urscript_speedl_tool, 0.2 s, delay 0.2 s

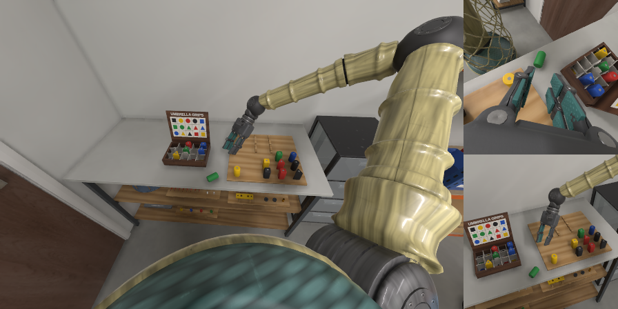R -7 522 548, -50 77 -39, -62 -1 78, 33. Base. Head -24 46. Camera 661, 0 72 70, 100 0 0

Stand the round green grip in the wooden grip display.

speedl(in_tool([0.062, 0.002, 0.023, -0.04, -0.52, 0.06]), a=5)
rq_move(130)
set_base([0.000, 0.000, 0.00])
set_head([0.00, 0.00])
